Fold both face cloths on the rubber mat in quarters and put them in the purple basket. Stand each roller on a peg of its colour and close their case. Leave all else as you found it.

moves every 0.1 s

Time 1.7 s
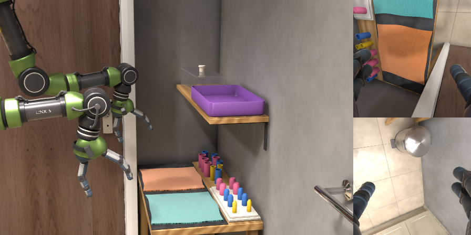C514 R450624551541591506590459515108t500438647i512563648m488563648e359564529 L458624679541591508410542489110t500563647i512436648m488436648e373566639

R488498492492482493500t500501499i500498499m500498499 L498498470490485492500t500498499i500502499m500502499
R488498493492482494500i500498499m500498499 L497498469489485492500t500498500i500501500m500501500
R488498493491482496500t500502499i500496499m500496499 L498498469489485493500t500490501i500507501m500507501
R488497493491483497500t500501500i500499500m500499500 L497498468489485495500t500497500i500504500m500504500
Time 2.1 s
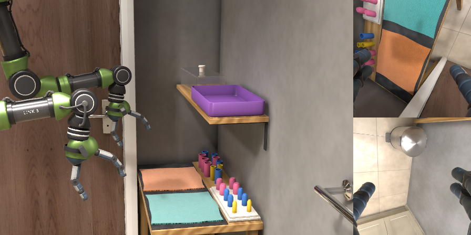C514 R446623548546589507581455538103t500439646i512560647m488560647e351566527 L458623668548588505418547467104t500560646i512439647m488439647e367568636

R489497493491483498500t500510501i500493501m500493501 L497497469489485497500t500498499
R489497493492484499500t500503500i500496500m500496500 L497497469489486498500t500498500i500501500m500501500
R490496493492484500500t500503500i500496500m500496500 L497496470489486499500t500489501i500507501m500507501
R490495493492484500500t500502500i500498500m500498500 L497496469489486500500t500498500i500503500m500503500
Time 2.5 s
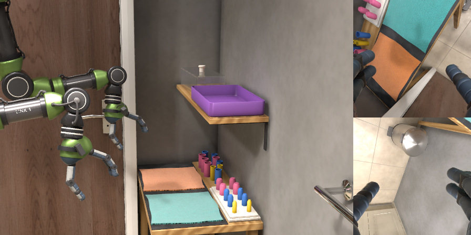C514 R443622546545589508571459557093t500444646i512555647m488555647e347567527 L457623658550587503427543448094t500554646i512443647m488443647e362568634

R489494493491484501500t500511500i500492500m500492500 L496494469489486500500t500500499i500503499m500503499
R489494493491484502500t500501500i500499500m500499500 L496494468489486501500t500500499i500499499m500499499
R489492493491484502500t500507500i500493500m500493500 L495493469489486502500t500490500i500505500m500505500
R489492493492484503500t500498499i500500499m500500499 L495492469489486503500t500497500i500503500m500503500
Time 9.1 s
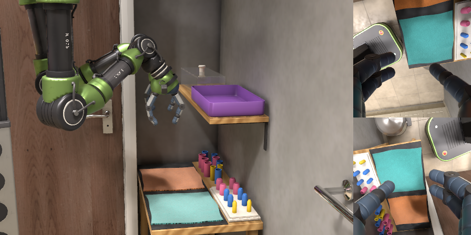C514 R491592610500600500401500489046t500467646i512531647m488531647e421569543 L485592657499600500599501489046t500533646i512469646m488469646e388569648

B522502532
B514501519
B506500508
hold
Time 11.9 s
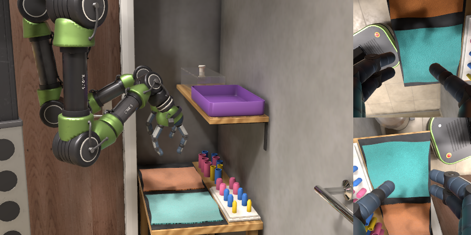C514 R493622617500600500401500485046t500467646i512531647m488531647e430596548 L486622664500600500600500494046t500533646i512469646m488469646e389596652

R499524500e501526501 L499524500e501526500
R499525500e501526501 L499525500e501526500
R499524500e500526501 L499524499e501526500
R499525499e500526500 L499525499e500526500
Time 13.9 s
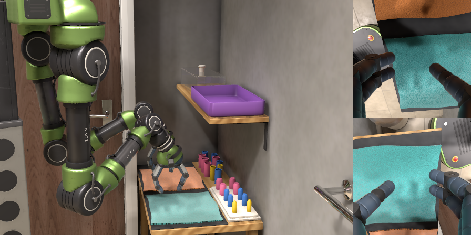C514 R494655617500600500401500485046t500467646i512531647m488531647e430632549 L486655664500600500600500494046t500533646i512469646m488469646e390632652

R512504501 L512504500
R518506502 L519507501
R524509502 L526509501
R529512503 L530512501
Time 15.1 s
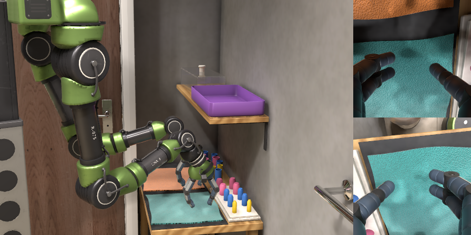C514 R521670620500600500401499485046t500467646i512531647m488531647e441632560 L515670666500600500600500495046t500533646i512469646m488469646e412627655

R523521502 L524521501
R519518502 L519518501
R513514502 L514514501
R508509501 L509509501
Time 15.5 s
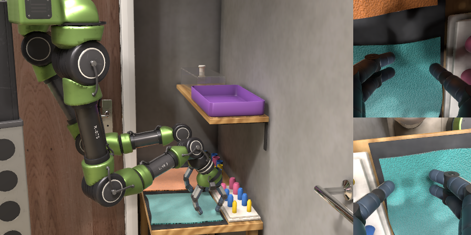C514 R528677621500600500401500485046t500467646i512531647m488531647e444631563 L522677666500600500600500495046t500533646i512469646m488469646e418624655

hold
hold
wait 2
R499501500 L499501500
R499502500 L499502500
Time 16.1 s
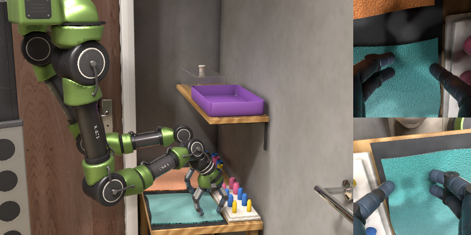C514 R529678621500600500401500485046t500467646i512531647m488531647e445631563 L523678666500600500600500495046t500533646i512469646m488469646e419624655

R499504500 L499504500
R499505500 L499505499
R499506500 L499506499
R499506499 L499506499
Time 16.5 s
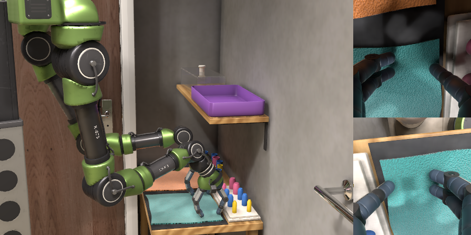C514 R529679621500600500401500485046t500467646i512531647m488531647e445631563 L523679666500600500600500495046t500533646i512469646m488469646e419624655

R499505499 L499505500
R500504499 L499504500
hold
Rt500501500
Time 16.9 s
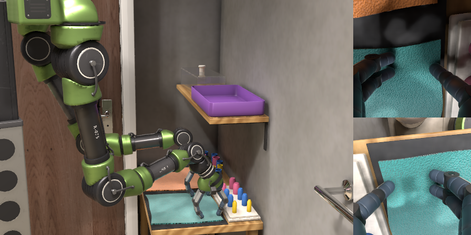C514 R529680621500600500401500485046t500467646i512531647m488531647e445631563 L523680666500600500600500495046t500533646i512469646m488469646e419624655

hold
hold
Rt500503499i500497499m500497499 Lt500496499i500502500m500502500
Rt500509498i500493499m500493499 Lt500489497i500507499m500507499
Rt500515496i500488497m500488497 Lt500483496i500512498m500512498
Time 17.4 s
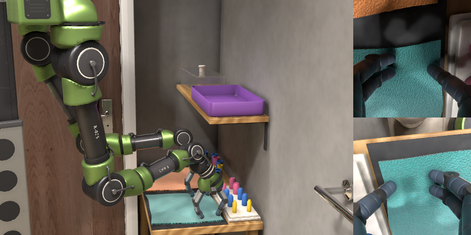C514 R529681621500600500401500485040t500472644i512529646m488530646e445631563 L522681666500600500600500495038t500526644i512471646m488470646e419624655

R499502500t500515496i500487497m500487497 Lt500485496i500513498m500513498
Rt500515496i500486497m500485497 Lt500488496i500513497m500514497
Rt500506499i500493499m500491499 Lt500495500i500508499m500508499
Rt500501501i500497501m500495500 Lt500500502i500504500m500503500
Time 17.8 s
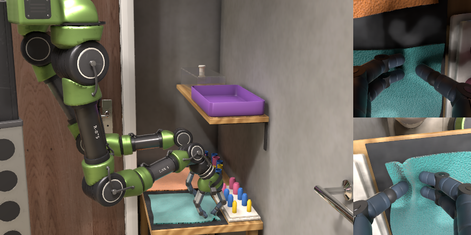C514 R529681621500600500401500485014t500487641i512517644m488518644e445631563 L522681666500600500600500495013t500513641i512482644m488483644e419624655

Rt500497502i500500501m500499501 Lt500503503i500501501m500500501
Rt500493503i500503502m500503502 Lt500507502i500497501m500496501
Rt500490503i500507502m500507502 Lt500511503i500494502m500493502
Rt500489503i500508502m500508502 Lt500511503i500492502m500492502
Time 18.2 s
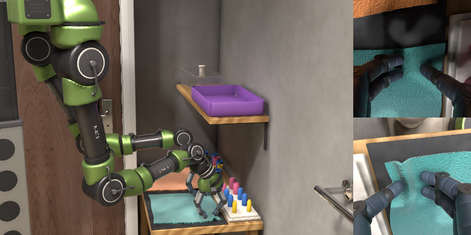C514 R529681621500600500401500485022t500480644i512519645m488519645e445631563 L523681666500600500600500495023t500521644i512481645m488480645e419624655

Rt500490502i500509502m500508502 Lt500510502i500492502m500492502
Rt500492502i500508502m500509502 Lt500508502i500492502m500492502
Rt500493502i500508502m500509502 Lt500507501i500492501
Ri500507501 Lt500506501i500493501m500493501
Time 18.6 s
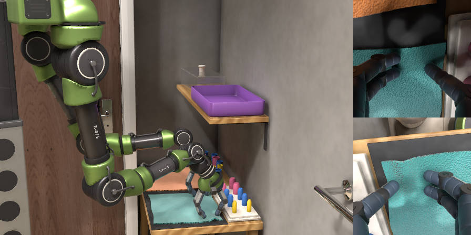C514 R529680621500600500401500485033t500473646i512524646m488524646e445631563 L523681666500600500600500495033t500526646i512476646m488476646e419624655

Rt500499500i500502501m500503501 Lt500503500i500496501m500496501
Rt500501500m500501501 Lt500501500m500498501
Rt500505499i500497500m500498500 Lt500495499i500503500m500503500
Rt500509498i500494499m500495499 Lt500489497i500507498m500508498
Rt500511497i500492498m500493498 Lt500486495i500510497m500510497
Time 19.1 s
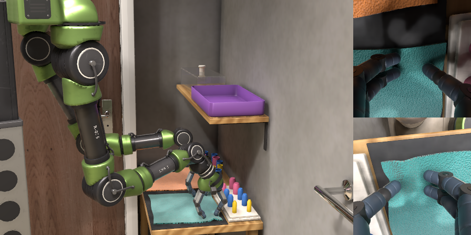C514 R529681621500600500401500485027t500478645i512523646m488522646e445631563 L522681666500600500600500495025t500520644i512478646m488478646e419624655

Rt500507498i500494499m500494499 Lt500491497i500509498m500509498
Rt500506498i500493498m500493499 Lt500494499i500507499m500507499
Rt500502500i500495499m500496500 Lt500499501i500503500m500503500
Rt500505498i500492498m500493498 Lt500499501i500503500m500503500
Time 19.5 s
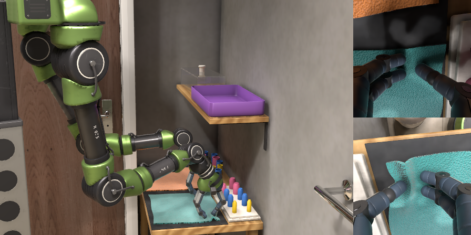C514 R528681621500600500401500485017t500484643i512519645m488519646e445631563 L522681666500600500600500495011t500513642i512483645m488485644e419624655

Rt500504499i500493499m500493499 Lt500501501m500501500
Rt500509497i500490497m500489497 Lt500500501i500503500m500502500
Rt500508498
Rt500511496i500489497m500488497 Lt500496499i500506499m500504499
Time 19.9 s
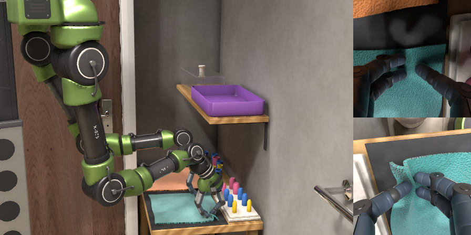C514 R528681621500600500401500485002t500492641i512511643m488511644e445631563 L522681666500600500600500495010t500512643i512483645m488486645e419624655

Rt500507498i500493499m500492498 Lt500493497i500509497m500507498
Rt500505499 Lt500491496i500510497m500508497
Rt500504500i500496500m500497500 Lt500490496i500511497m500509497
Rt500505499i500495499m500496499 Lt500490496i500510497m500510497
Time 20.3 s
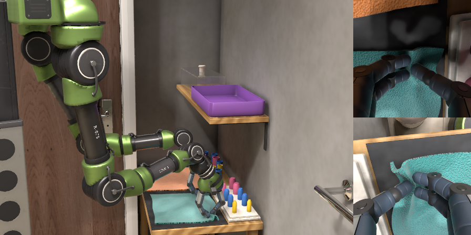C514 R529681621500600500401500485000t500492642i512509644m488509644e445631563 L523681666500600500600500495000t500506641i512491644m488490644e419624655

Rm500495499 Lt500489495i500511496m500512496
Rt500507497i500493498m500493498 Lt500487494i500512495m500513495
Rt500509496i500492497m500492497 Li500512495m500514494
Rt500512495i500490496m500490496 Lt500487493i500512495
Rt500516492i500486494m500486494 Lt500486493m500514494
Rt500517491 Li500512495
Ri500485494m500486494
Ri500485493m500486493 Li500513494m500515494
hold
hold
Lt500486492i500513494
hold
Lm500515493
hold
Li500513494
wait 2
R499499499 L500499500
R499497499501499499500 L499497500500500499500t500485492
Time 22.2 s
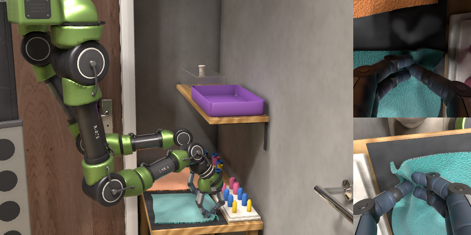C514 R529681621500600500401500485000t500493642i512507645m488507644e445631563 L523681666500600500600500495000t500505641i512493644m488492645e419624655

R498493499501499498500 L498493500501500498500
R497489499501500496500 L497489500501500496500
R495485499501500495500 L495485499501500494500i500513494
R494482499501500493500 L493482499501500493500i500512495m500512495
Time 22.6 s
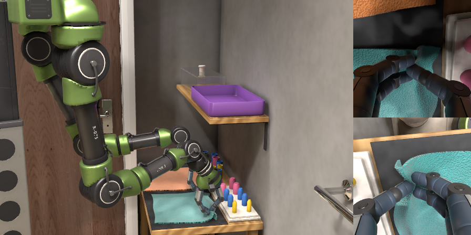C514 R528677621505600501401505484000t500493642i512507645m488507644e443632562 L522677666505600501600495495000t500501640i512495643m488496643e416625655

R492481498501500493500 L492481499501500493500
R492480498501500492500 L492481499501500493500t500488494
R490481498501500492500 L491481499501500492500i500512494m500512494
R490482498501500492500 L490482499502500492500t500487493
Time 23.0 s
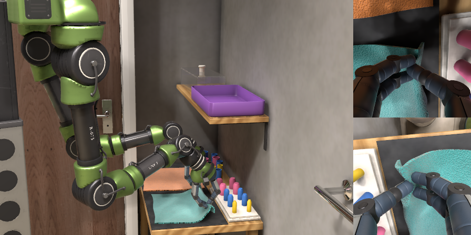C514 R526670620514599503402514484000t500493642i512507644m488507644e439632558 L519671665514599502599486494000t500502640i512496644m488497644e410628654

R488483498501500492500 L488482499502500492500i500512494m500512494
R486483498501500492500 L487482498502500492500
R484483498502500491500t500517491 L485483498501500492500
R483484498502500491500 L484484498501500491500
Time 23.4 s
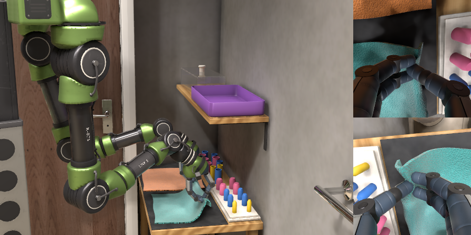C514 R521665620524597504404524485000t500493642i512507644m488507644e434633554 L515665665524597504597477494000t500501640i512496644m488497644e402630653

R482486498501500491500 L484486498501500491500i500513494
R481489498501500492500 L483489498502500491500
R480492498501500492500 L483493498502500492500t500486493
R480496497502500492500 L482496498502500492500
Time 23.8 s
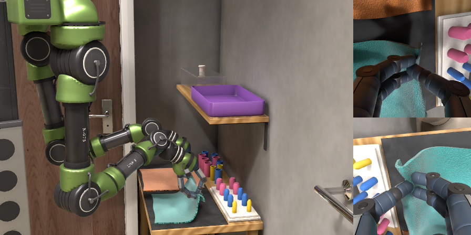C514 R515661619533594505407534485000t500493642i512507644m488507644e429632548 L510661664533594506594467494000t500501641i512496644m488497644e392632652

R480498497502500491500 L481498498501500492500t500486492
R480500497501500491500 L481500498501500491500m500513493
R479501497501500492500 L480501498501500491500i500514493
R479502497501500492500 L481502498501500492500
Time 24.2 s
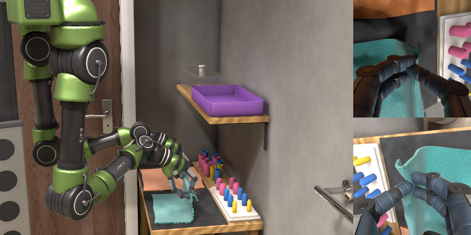C514 R508661618543590507411543486000t500493642i512507644m488507644e425631540 L504661664543590506590458493000t500501641i512496644m488497644e381633650

R481503498501500493500 L482503498501500493500
R484504498501500494500 L485504498501499494500
R488504498501500496500 L489504498501499496500i500513493
R492503498 L493503499501500497500
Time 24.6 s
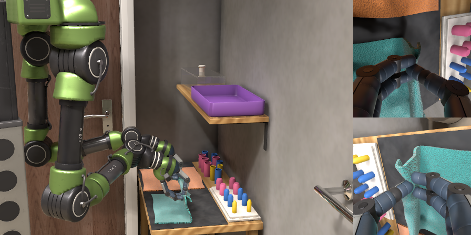C514 R503662618549587508414549486000t500493642i512507644m488507644e424630534 L499662663548587508587452493000t500501641i512496644m488497644e372632649

R495501499
R498500499500500499500 L498500500
hold
R499500499
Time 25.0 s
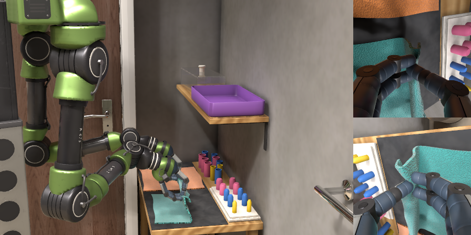C514 R503662618550586508415550486000t500493642i512507644m488507644e424630533 L499663663549587508587451493000t500501641i512496644m488497644e371632649

hold
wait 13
R498500500 L497500500
R495501499 L495501499500500499500
R491503499500500499500 L491503499
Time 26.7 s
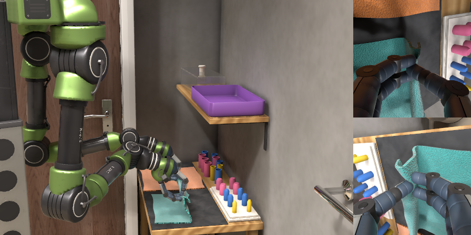C514 R502663618550586508415550486000t500493642i512507644m488507644e424630533 L498663663550586508587451493000t500501641i512496644m488497644e370632649

R487505498500500498500 L487505498500500498500
R484508498501500497500 L484508498501500497500
R483510497501500497500 L483510498501500497500
R483511497501500497500 L483512498501500497500t500486492
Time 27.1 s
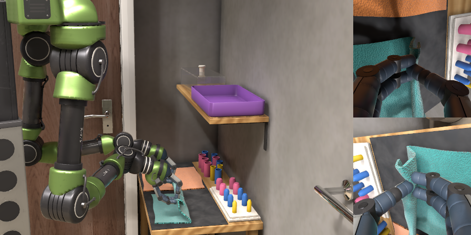C514 R497666617552585509416553487000t500493642i512507644m488507644e425629529 L493666662552585508585448492000t500501641i512496644m488497644e364631648

R483512497500500497500 L484512498500500497500
R484513498 L485514499
R485515498500500498500 L486514499500500498500
R487516498500500498500 L487516499501500498500
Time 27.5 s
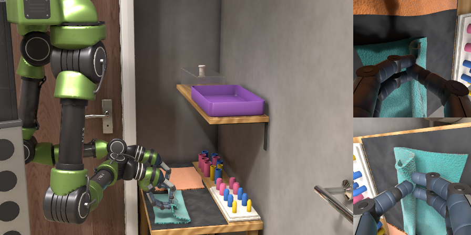C514 R492670617555583509418555487000t500493642i512507644m488507644e427628526 L488670662555583508584446492000t500501641i512496644m488497644e358630647

R488517498500500498500 L488516499
R489516499 L489516499500500498500
R491515499501500499500 L491515499500500498500m500514493
R493511500 L493512499
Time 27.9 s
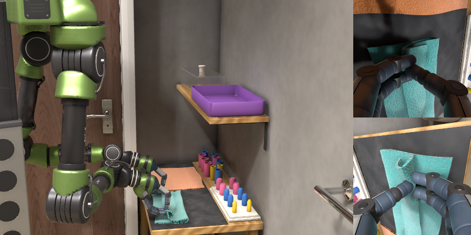C514 R488676616556582509419557487000t500493642i512507644m488507644e429628525 L485676662556582509583444492000t500500640i512497644m488497644e354629647

R496508499 L496508499
R497504500 L498504500i500513493
hold
hold
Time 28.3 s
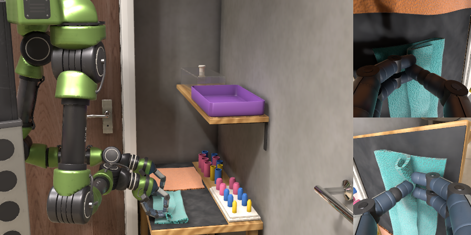C514 R488678616556582509419557487000t500493642i512507644m488507644e429628525 L484678662557582509582444492000t500500640i512497644m488497644e354629647

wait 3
R500499500
R501499500 L500499500
hold
R500500500
hold
hold
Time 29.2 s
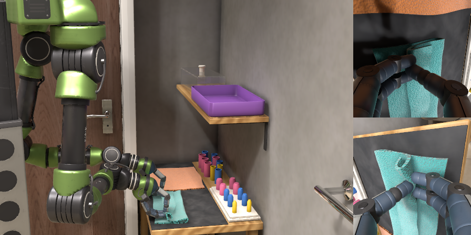C514 R488678616556582509419557487000t500493642i512507644m488507644e429628525 L484677662557582509582444492000t500500640i512497644m488497644e354629647

R500499500499500502500t500515492i500488495m500488495 L501498499500500502500t500489494i500512495m500512495
R500497500499500504500t500514493i500489495m500489495 L502497499499500504500t500499499i500503498m500503498
R500496501499500506500t500509496i500492497m500493497 L502496498499500506500t500510504i500494502m500494502
R500497501499500507500t500499500i500501500m500502500 L502496499499500507500t500513505i500491502m500491502
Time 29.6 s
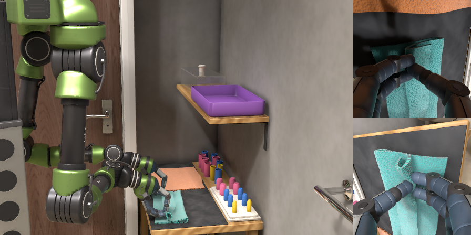C514 R488677617552585508416553487000t500493643i512507644m488507645e429628525 L485677662553585508585448492000t500504642i512494645m488494645e355629647

R500497501499500507500t500492503i500507502m500507502 L501496499499500508500t500514504i500490502m500489502
R500497501499500507500t500489503i500509502m500509502 L502495499499500508500t500508502i500494501m500493501
R500497501499500508500t500489503i500510502m500509502 L502495499499500508500t500507500i500494500m500493500
R500497501499500508500t500494501i500506501 L502496499499500508500t500504500i500496500m500496500
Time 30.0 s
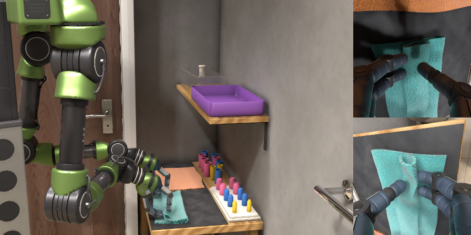C514 R488676617544589507412545486017t500482646i512517647m488516647e427628527 L485675661544589507590456493015t500517645i512485646m488485646e359630648

R500498501498500508500t500496500i500505500m500505500 L502497499499500508500t500505500i500494500m500495500
R500497501498500508500t500497500i500504500m500504500 L502498498498499508500t500504500m500496500
R501498501498500508500t500496500i500504500m500504500 L502498498498499508500t500505500i500495500m500495500
R501498501499500508500t500496500i500504500m500504500 L503498498499500509500i500496500m500496500
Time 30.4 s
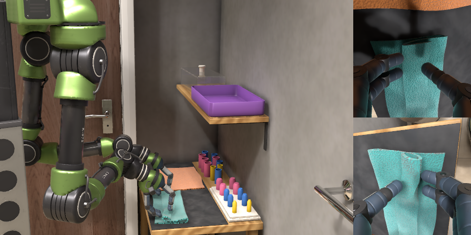C514 R488676617535593505408536485026t500478646i512521647m488521647e426629529 L486675661536593506593465494025t500522645i512480646m488479647e364631648

R501498501499500509500t500496500i500504500m500504500 L503498499499500509500t500504500i500495500m500495500
R501497502499500509500t500497500m500504500 L503498498499500509500t500504500i500496500m500496500
R502497502499500509500t500496500i500504500m500504500 L502499498498500509500t500505500i500495500m500495500
R502498502498500509500m500504500 L503498498498500509500i500496500m500496500
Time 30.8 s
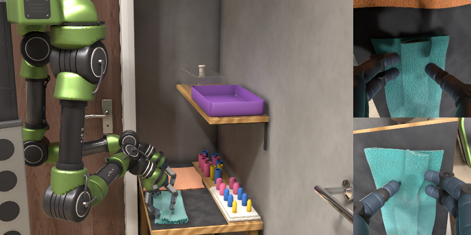C514 R488675618525597504405526485035t500473646i512525647m488526647e425630533 L487675660525597504597475494036t500527645i512474646m488474647e370632649

R502498502498500509500t500495500i500505500m500505500 L503499498498500509500t500504500i500495500m500495500
R503498503498500509500t500497500m500503500 L503498498499500509500t500504500i500496500m500496500
R503498503499500509500t500495500i500505500m500505500 L503499498499500509500t500505500i500495500m500495500
R504498503499500509500m500503500 L503498498499500509500
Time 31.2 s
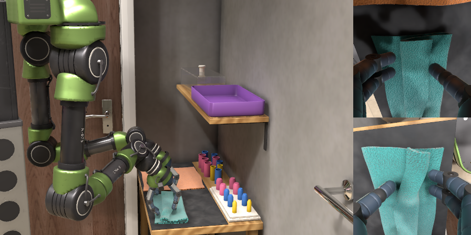C514 R489675619514599502402515484045t500468646i512530647m488531647e426631538 L488675660515599503599485495046t500532645i512469646m488469647e376632650

R504498503499500509500t500495500i500505500m500505500 L503499498498500510500t500505500i500495500m500495500
R504498503498500509500 L503498497498500510500
R505499504498500510500t500495500i500506500m500506500 L504498497498500510500t500505500i500495500m500495500
R505499504498500510500i500504500m500504500 L504499497499500510500i500496500m500496500
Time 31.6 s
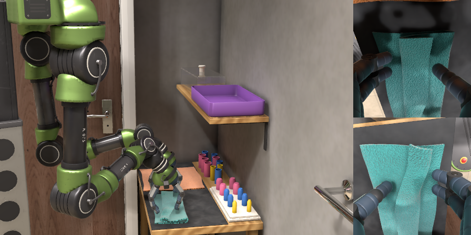C514 R491675620503600500401503484055t500463646i512536647m488536647e427632543 L489674659503600500600497495056t500537645i512464646m488464647e384632651

R505498504498500510500t500495500i500506500m500506500 L504499498498500510500t500505500i500495500m500495500
R505498504498500510500i500503500m500503500 L504499498498500510500i500496500m500496500
R505499504498500510500t500494500i500505500m500506500 L504499497498500510500t500505500i500495500m500495500
R505499504499500510500i500504500m500504500 L504499497499500510500i500496500m500496500
